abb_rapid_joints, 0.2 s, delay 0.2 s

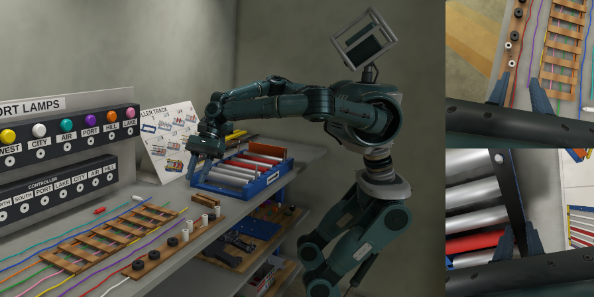R joints 99 4 -110 52 -70 81 -19, 580 -31 926, 0 0 -100, 90 -43 0, 21. L joints 111 45 -123 71 -102 77 91, 604 447 973, 23 46 -85, 90 -44 0, 34. Torso joints 357. Base. Camera 450 1520 1365, 7 -96 -27, -100 -8 4
T_ROB_R: MoveAbsJ [99.4,3.6,-110.0,52.3,-70.5,80.6,-18.9], vmax, fine, tool0;
T_ROB_R: g_MoveTo 20.8;
T_ROB_L: MoveAbsJ [110.7,44.5,-122.8,71.0,-102.0,76.9,91.0], vmax, fine, tool0;
T_ROB_L: g_MoveTo 34.4;
Set_torso [356.8];
Set_base [0.0,0.0,0.0];

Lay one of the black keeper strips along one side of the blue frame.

T_ROB_R: MoveAbsJ [99.1,4.1,-110.2,53.5,-70.8,79.9,-18.4], vmax, fine, tool0;
T_ROB_R: g_MoveTo 9.1;
Set_base [0.1,0.1,0.0];
